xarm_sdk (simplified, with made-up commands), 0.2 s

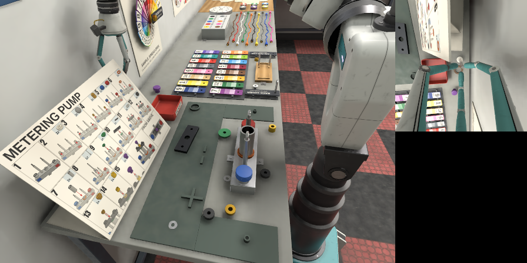R 714 -43 178, 7 11 -99, 92 -39 2, 19, tips 0 -16 199, 14 7 200, -14 8 200. Base. Camera 175 533 550, 31 -68 -66, -93 -36 -7
arm.set_servo_cartesian([714.0, -43.2, 178.1, 178.8, -7.4, 67.1])
arm.set_gripper_position(92)
arm.move_thumb(0.0, -16.1, 199.3)
arm.move_index(13.9, 7.5, 199.9)
arm.move_middle(-13.6, 8.1, 199.6)
base.move(0.0, 0.0, 0.0)

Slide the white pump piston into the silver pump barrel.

arm.set_servo_cartesian([720.5, -45.3, 164.8, 178.2, -7.7, 68.0])
arm.set_gripper_position(95)
arm.move_thumb(0.0, -16.4, 199.8)
arm.move_index(14.2, 7.6, 199.9)
arm.move_middle(-13.9, 8.3, 199.7)
base.move(0.0, 0.1, 0.0)
